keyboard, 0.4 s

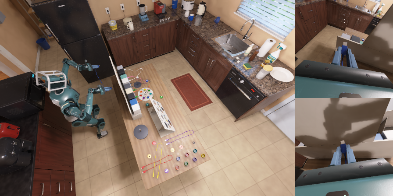R -531 1160 886, 77 43 47, 53 0 -85, 17. L -764 1156 1262, 77 42 47, 52 -1 -85, 17. Base. Camera 1508, -7 84 53, 100 8 0

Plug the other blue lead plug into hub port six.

R> x17 L> x17 B 5 24 -1.3
